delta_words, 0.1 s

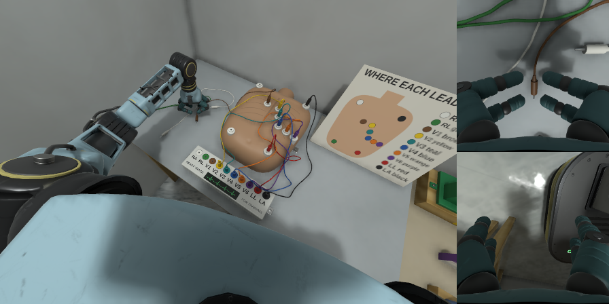R 240 930 -258, -2 100 -5, -96 0 28, 112, tips 19 -66 131, 19 66 131, -19 66 131, -19 -66 131. L -150 550 502, 0 100 1, 100 0 6, 21, tips 19 18 109, 19 -19 109, -19 -18 109, -19 18 109. Base. Head 20 62. Camera 1359, 0 88 47, 100 0 0

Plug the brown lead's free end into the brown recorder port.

R right 0t500500500i500500500m500500500r500500500 L right 3 down 10 away 1 cw 2 close 1t500499500i500501500m500501500r500499500 B500500500 E499500
